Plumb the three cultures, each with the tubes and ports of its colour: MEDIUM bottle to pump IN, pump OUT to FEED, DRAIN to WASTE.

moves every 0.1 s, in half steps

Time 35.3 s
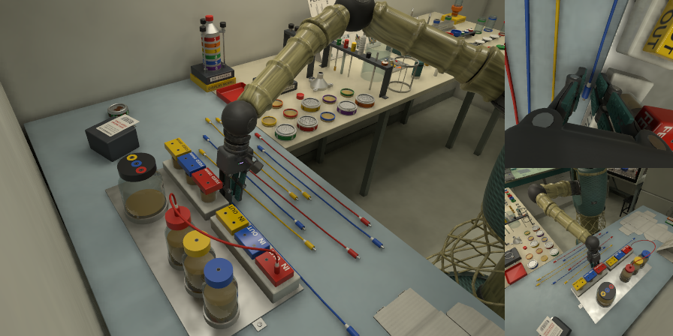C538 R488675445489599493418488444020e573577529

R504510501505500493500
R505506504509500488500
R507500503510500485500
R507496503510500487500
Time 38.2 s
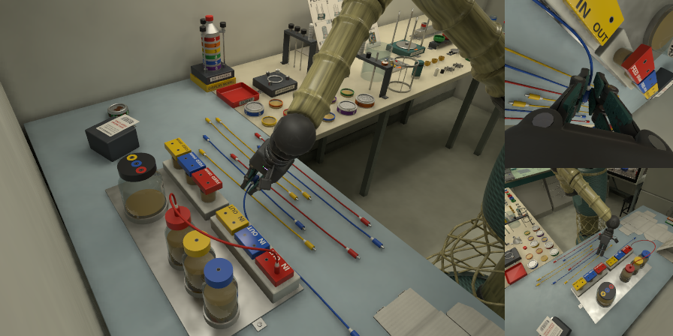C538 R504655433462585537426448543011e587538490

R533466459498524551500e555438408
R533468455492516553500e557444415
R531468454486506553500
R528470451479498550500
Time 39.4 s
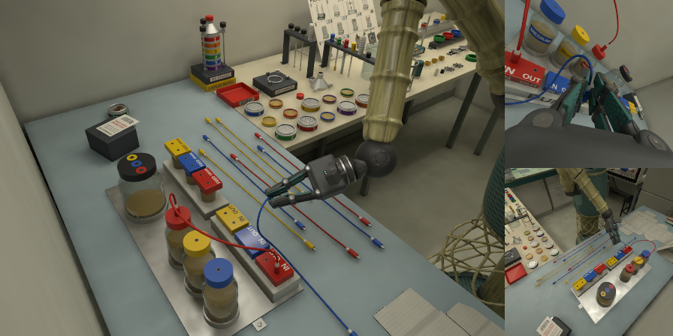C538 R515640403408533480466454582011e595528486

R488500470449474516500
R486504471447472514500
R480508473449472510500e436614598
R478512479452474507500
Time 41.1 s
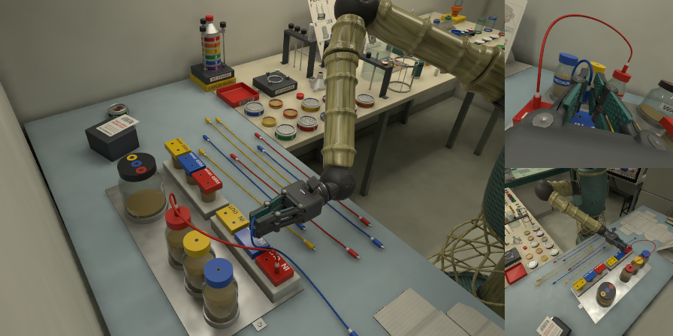C538 R506649392417500444444499583011e571573516

R500534506e489528496
R499526502e491520495
R502520501e493516495
R500520500e494514493
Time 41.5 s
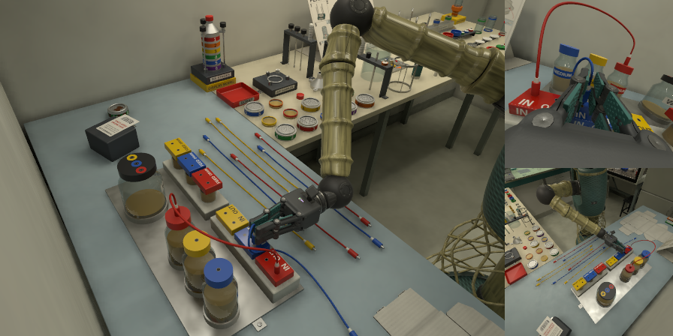C538 R506655393417499444444499583011e569578515

R500520500
R500520500
R500528500
R500534500
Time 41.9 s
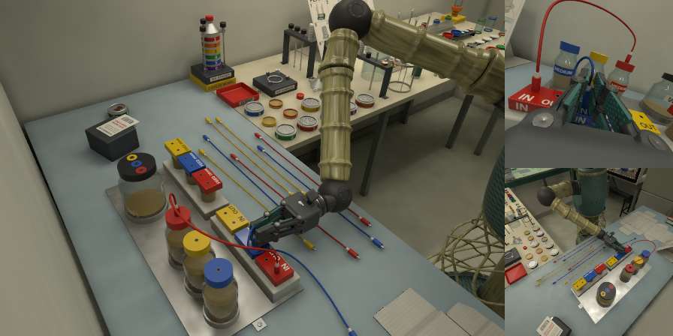C538 R506657393417497444444499583011e568580515

R498536499
R498532499502500494500
R498532499
R498530499
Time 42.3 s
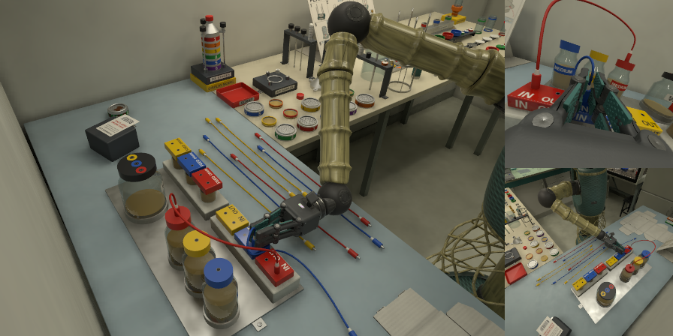C538 R506658393417495444444499583011e567582515

R498520499
R500510500
R500502500
R500494500
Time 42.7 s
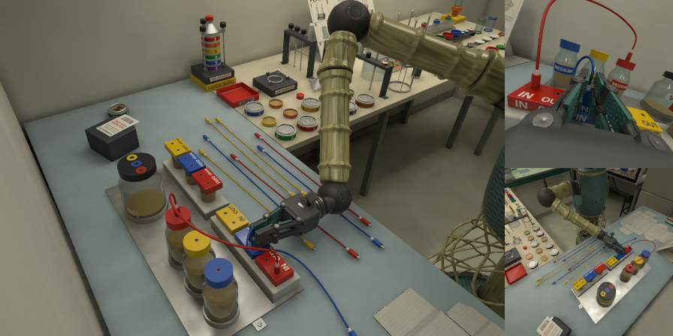C538 R506658393417498444444499583011e568581515

hold
hold
R502494501
hold
hold
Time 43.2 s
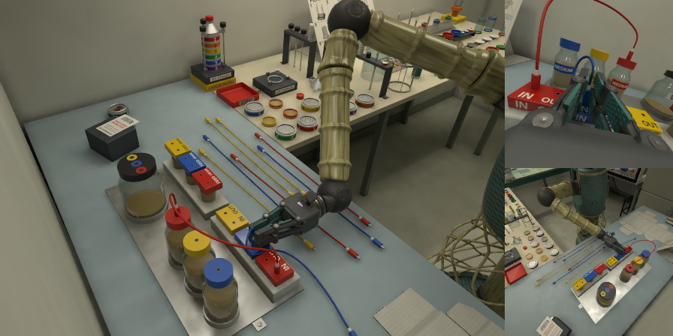C538 R506658392417499444444500583011e568580515

R500496500499500502510
R500500500499500502509
R500504500500500500500
R502504501
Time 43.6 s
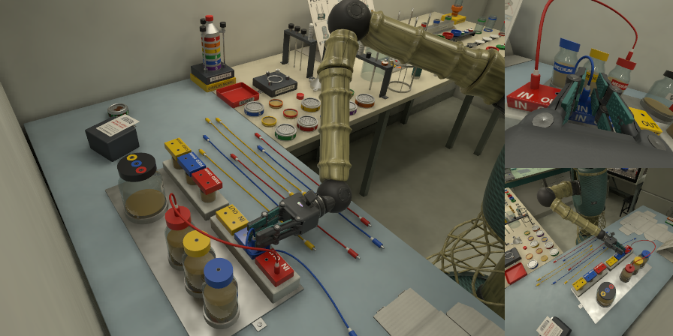C538 R506658393417499444444500583020e568580515

R509498504e503492499
R518494509
R530490518498502493500
R539484526497506486500
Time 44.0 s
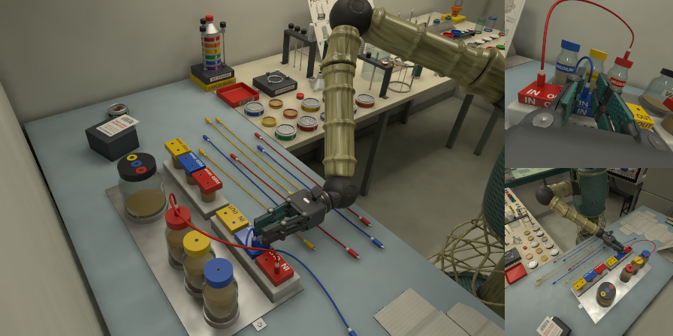C538 R510657396417501445445502583020e569578517

R546470531493512478500
R547464527491518469540
R542460519490522460500e531438514
R538460508488524453500e532428500
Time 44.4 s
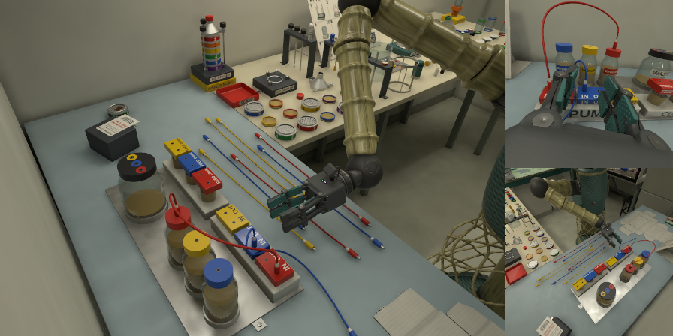C538 R520649401412519456459520589059e575568523

R537460493487526450500
R536462480490526449500
R535468466491526447500
R534472455491528447500
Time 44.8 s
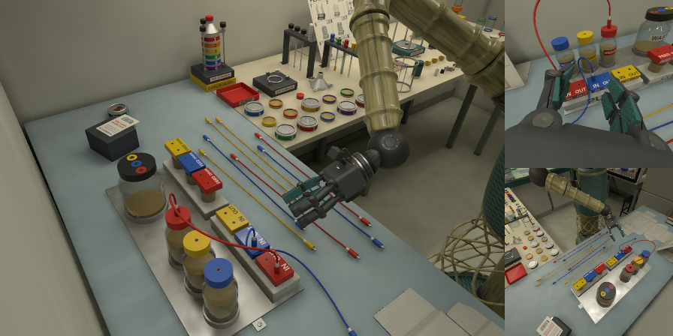C538 R527641396418549470489538592060e580554519

R535480449492528448500
R533486442494526448500
R533490438494526448500
R532494433497526447500
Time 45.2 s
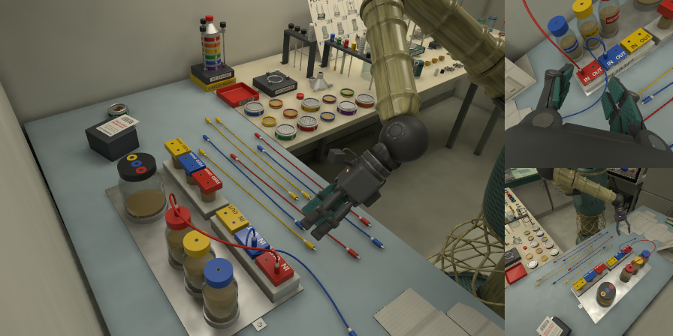C538 R535638384437576482523540589060e582546505

R534500429497528447500
R535506426498530450500
R535512426500530451500
R534520423502530451500
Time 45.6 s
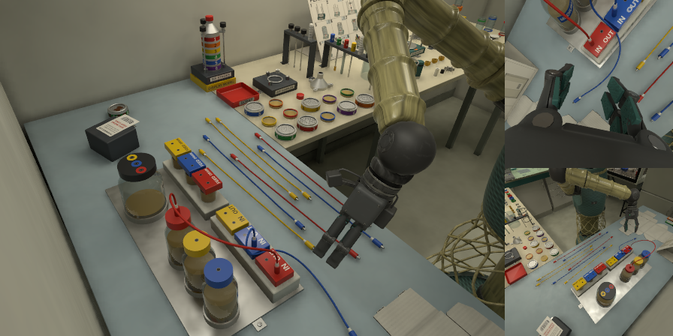C538 R542640368467594492555526580060e578550489

R532534424501532453500
R530546428503532458500
R525554441505528465500
R521558452504524474500
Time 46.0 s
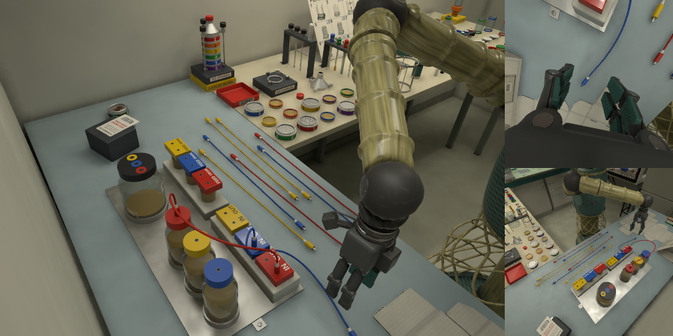C538 R548650353495600500576504565060e572562470

R514552469502516484500
R508544484501510492500
R503530493
R501518496
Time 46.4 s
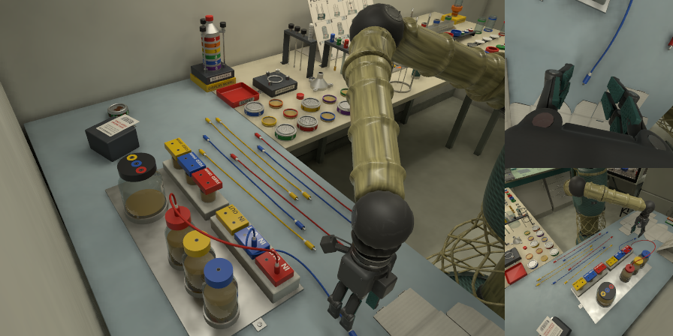C538 R549658350501600501580499560060e570569463

hold
R502502501500500500500
hold
hold
hold
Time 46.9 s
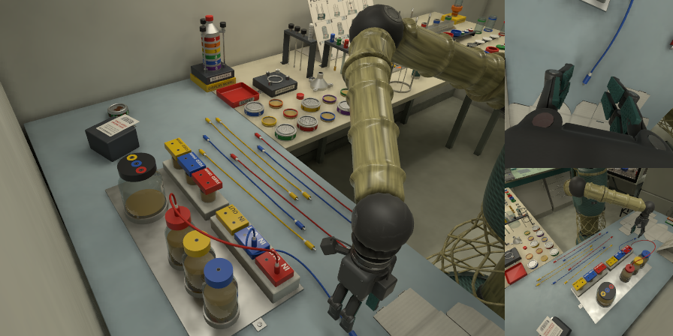C538 R550659350501600501580499560060e570570463

R502506501500506500460
R504516501500512500500
R506530502500520500500
R506542502500526500500
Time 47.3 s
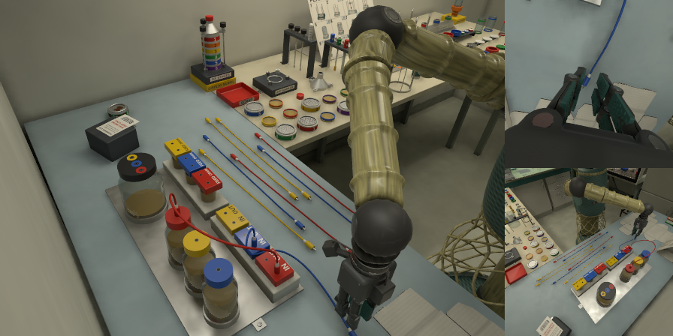C538 R551664350501600501586499550020e570570463

R505552504500526500500e493522497
R503556503500520500500e491526496
R501550503498512499500
R502540501500506500500
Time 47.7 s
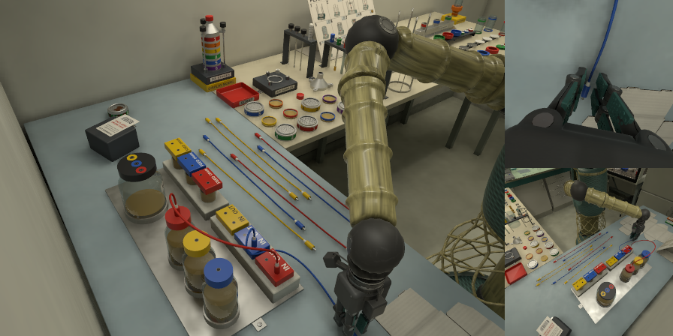C538 R551675351501600501592499539020e568575462

R502526501500502500500
R501514498500500500480
R500506500
hold
